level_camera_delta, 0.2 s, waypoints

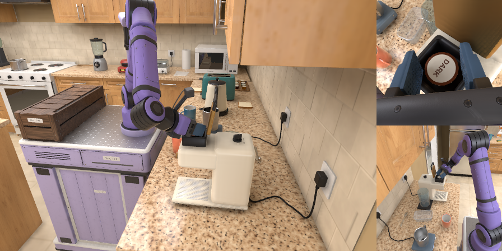R 22 332 682, 70 47 53, 61 -1 -79, 52. Camera 619, 0 43 90, 100 0 0

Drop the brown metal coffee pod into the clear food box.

R500501500
